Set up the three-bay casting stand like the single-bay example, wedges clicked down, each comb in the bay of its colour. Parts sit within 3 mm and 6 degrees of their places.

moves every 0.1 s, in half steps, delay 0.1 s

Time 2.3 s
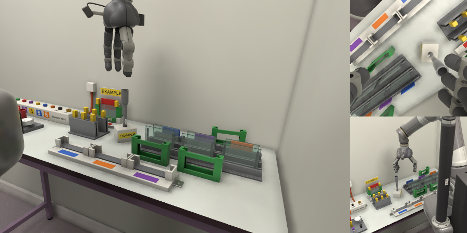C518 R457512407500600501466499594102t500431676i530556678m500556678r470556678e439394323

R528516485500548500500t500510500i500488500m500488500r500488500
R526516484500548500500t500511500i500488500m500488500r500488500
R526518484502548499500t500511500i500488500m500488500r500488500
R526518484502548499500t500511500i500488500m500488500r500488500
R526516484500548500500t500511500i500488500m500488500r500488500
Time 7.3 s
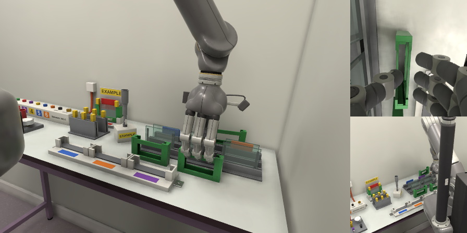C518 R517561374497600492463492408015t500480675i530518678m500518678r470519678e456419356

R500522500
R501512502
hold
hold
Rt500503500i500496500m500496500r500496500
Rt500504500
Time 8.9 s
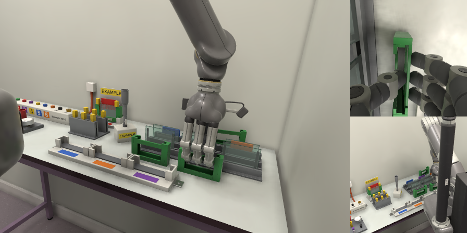C518 R517565374497600493463492407000t500486675i530510678m500510678r470510678e458421358

Rt500518492i500491496r500491496
Rt500517492m500491497
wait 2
R500486500
R499468498
R495440498500496500500
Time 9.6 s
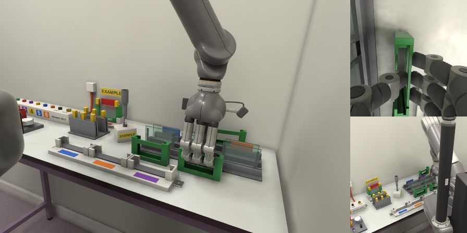C518 R517563374497600493463492407000t500488675i530509678m500509678r470509678e457419357

R487414500500488500500
R464402500500468500500
R439406500498448501500e447430428
R419432499498430501500
R406462501498416501500
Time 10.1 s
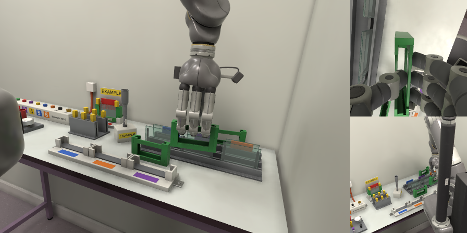C518 R509542374499600492485492401000t500488675i530509678m500509678r470509678e446406344

R400488502498410501500
R398502503498408501500
R399510505498410501500
R401512508498412501500
R404512514501412502500
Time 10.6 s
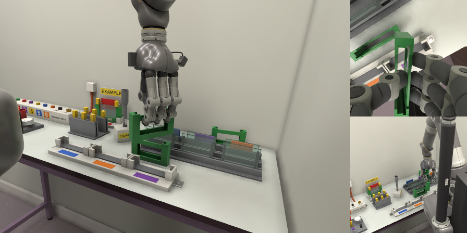C518 R482538374506600494564491424000t500488675i530509678m500509678r470509678e435395329

R405512520501412502500
R407510525500412500500
R409512529498412501500
R410512535499412503500
R412512539501412502500
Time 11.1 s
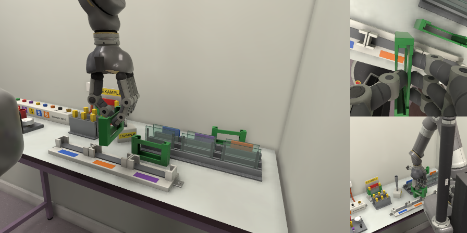C518 R454542382509600500599491508000t500488675i530509678m500509678r470509678e429394326

R412512543501412502500
R414514547501412502500
R417516548501414502500
R423520542501420502500
R442522532501440502500
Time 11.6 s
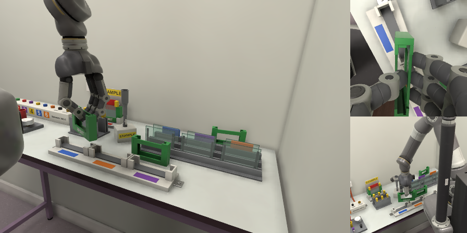C518 R432546393506600506565491575000t500488675i530509678m500509678r470509678e427396332

R465522520501462502500
R485514510501484502500
R496504502501496502500
hold
hold
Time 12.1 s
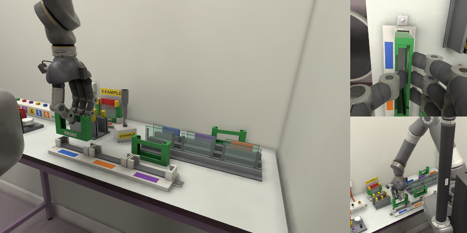C518 R422550398503600508537491592000t500488675i530509678m500509678r470509678e427399338

hold
hold
R503514501502502499500
R504526503504502498500
R501526502504500498500
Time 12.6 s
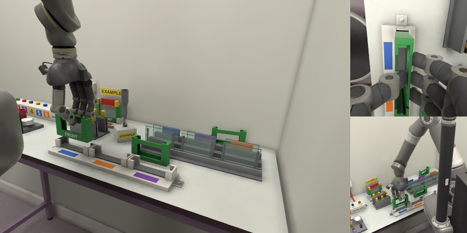C518 R423553398504599510538490592000t500488675i530509678m500509678r470509678e426400340

R500520500
R501520497
R500522500
R500522500
R500518500
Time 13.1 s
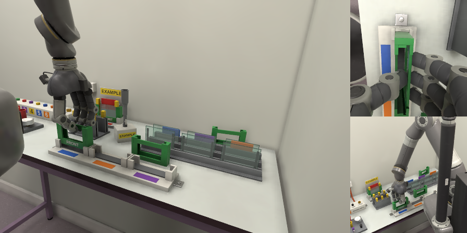C518 R423559398504599510538489592000t500488675i530509678m500509678r470509678e425402344

R502510499
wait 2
R500500500t500512495i500493497m500493497r500493497
Rt500504498i500498499m500498499r500498499
Rt500499500i500501500m500501500r500501500
Rt500498500i500502500m500502500r500502500
Rt500497500i500503500m500503500r500503500
Rt500496500i500504500m500504500r500504500
